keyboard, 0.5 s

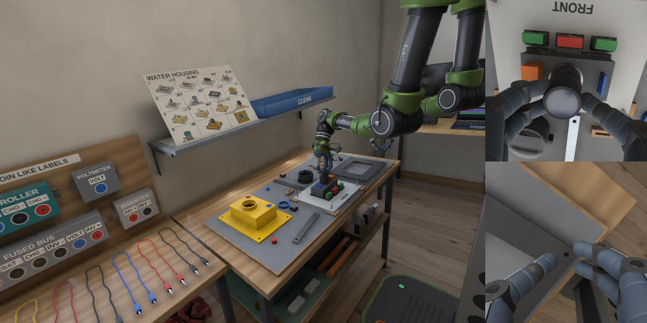R 691 481 1196, 0 100 0, 99 0 -14, 16, tips 0 -17 145, 12 16 147, -12 16 147. L 299 458 954, 4 100 3, -75 5 -65, 28, tips 0 21 144, 12 -24 146, -12 -23 146. Base. Camera 586, -5 35 94, 99 16 0

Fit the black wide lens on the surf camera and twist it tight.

L> w1 e21 x15
